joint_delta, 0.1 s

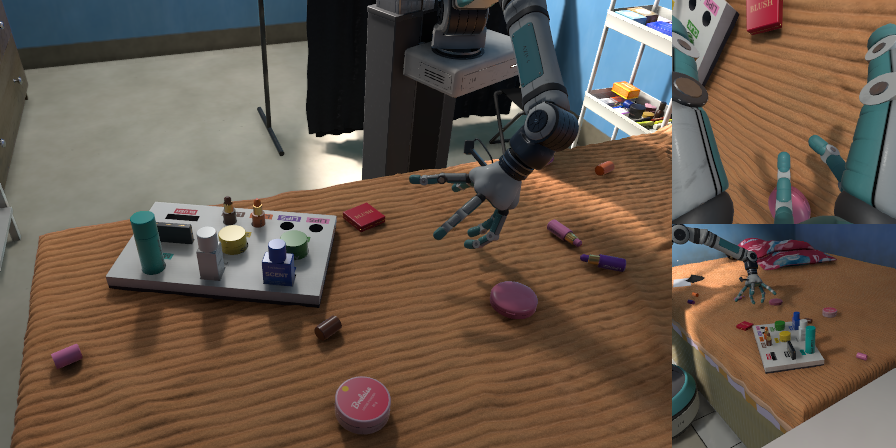R joints 35 55 65 -34 68 -51, 533 -493 720, -34 -39 -85, 77 41 -49, 122, tips 0 -124 123, 112 -36 129, 24 33 146, -24 33 147, -112 -36 130. Torso joints 464. Base. Camera 1111 -1251 1398, -63 50 -59, 62 79 1

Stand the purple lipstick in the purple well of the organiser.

R477506471590503476500t500500500i500500500m500500500r500499500l500500500 B500500500
